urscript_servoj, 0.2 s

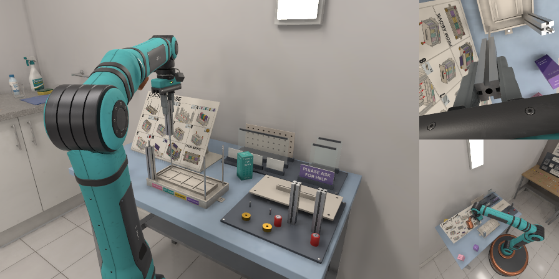R joints -17 -15 100 0 94 -62, 480 129 1087, 0 0 -100, -98 19 0, 22. Base. Camera -402 -427 1377, 85 37 -37, 40 -92 -1
servoj([-0.3002, -0.2555, 1.7530, -0.0025, 1.6433, -1.0779])
rq_move(205)
set_base([0.000, 0.000, 0.0000])

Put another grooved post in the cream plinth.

servoj([-0.2995, -0.2638, 1.8332, -0.0024, 1.5702, -1.0784])
rq_move(255)
set_base([0.000, 0.000, -0.0002])
